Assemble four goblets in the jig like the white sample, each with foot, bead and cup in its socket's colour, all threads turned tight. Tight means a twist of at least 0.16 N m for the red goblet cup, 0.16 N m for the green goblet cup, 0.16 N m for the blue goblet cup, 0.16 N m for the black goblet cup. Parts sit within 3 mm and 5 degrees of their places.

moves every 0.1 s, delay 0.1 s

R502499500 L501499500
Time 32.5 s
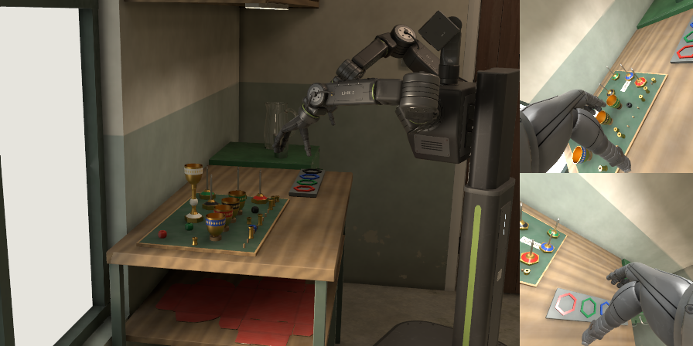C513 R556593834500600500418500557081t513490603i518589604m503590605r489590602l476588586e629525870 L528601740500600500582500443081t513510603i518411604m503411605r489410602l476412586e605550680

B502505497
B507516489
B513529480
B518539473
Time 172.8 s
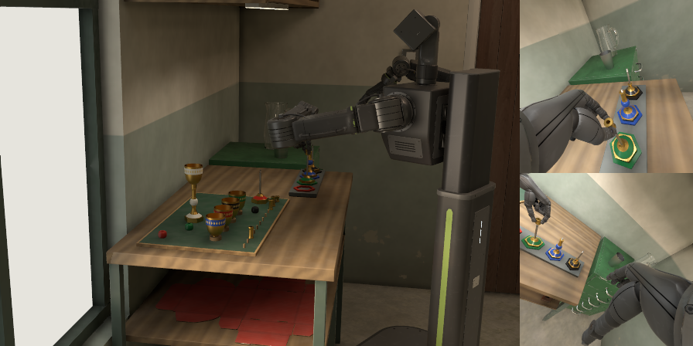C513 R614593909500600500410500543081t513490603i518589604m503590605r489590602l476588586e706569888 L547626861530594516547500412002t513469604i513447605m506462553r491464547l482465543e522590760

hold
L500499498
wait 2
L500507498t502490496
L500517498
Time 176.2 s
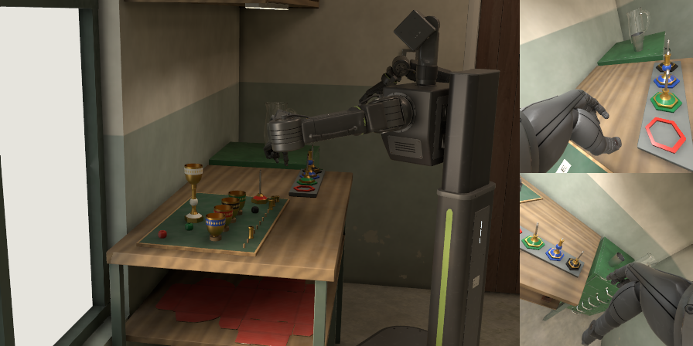C513 R614593909500600500410500543081t513490603i518589604m503590605r489590602l476588586e706569888 L520627824526594521562500422023t513485604i513437605m506463562r492467555l482467550e522585722

L461484437499490501500
L461484438499490501500
L462484438499490500500
L462484438499490500500
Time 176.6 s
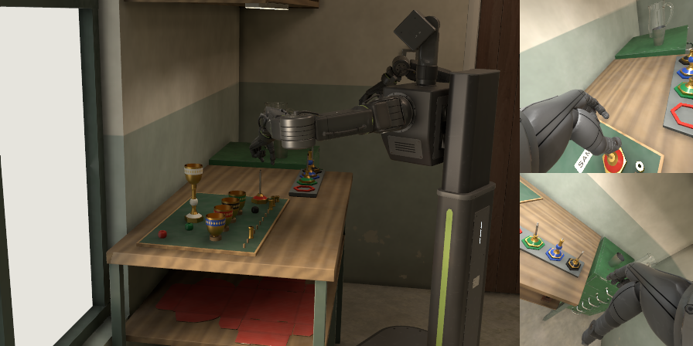C513 R614593909500600500410500543081t513490603i518589604m503590605r489590602l476588586e706569888 L507622804523595523570500429023t513485604i513437605m506463562r492467555l482467550e529580705

L462484439500490500500
L461484439499490501500
L461484439499490501500
L461483438499490501500
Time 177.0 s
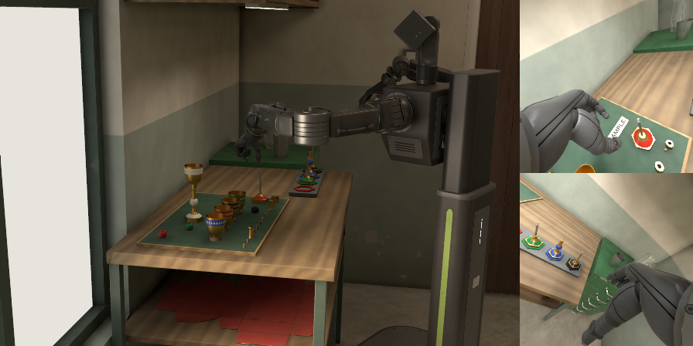C513 R614593909500600500410500543081t513490603i518589604m503590605r489590602l476588586e706569888 L495618785520595525578500437023t513485604i513437605m506463562r492467555l482467550e537575693

L462484438499490500500
L462483438499490500500
L462483439499490500500
L462483439499490501500
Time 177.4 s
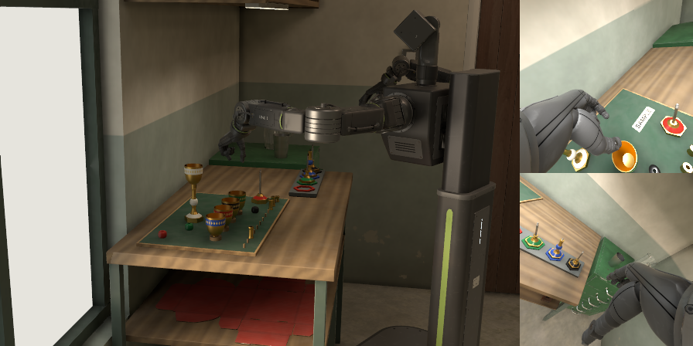C513 R614593909500600500410500543081t513490603i518589604m503590605r489590602l476588586e706569888 L482613766517595526584500446023t513485604i513437605m506463562r492467555l482467550e544572687

L462484439499490501500
L462485439499490501500
L463490440499490501500
L464496443499491501500
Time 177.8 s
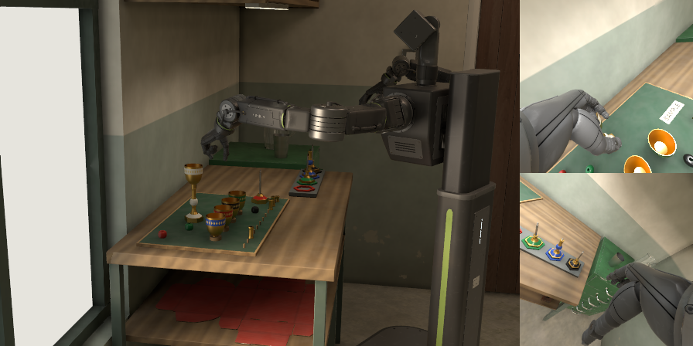C513 R614593909500600500410500543081t513490603i518589604m503590605r489590602l476588586e706569888 L469608747514595527589500455023t513485604i513437605m506463562r492467555l482467550e547570684

L468510449499492501500
L474526459499493501500
L480543467499494501500
L483555472499495501500
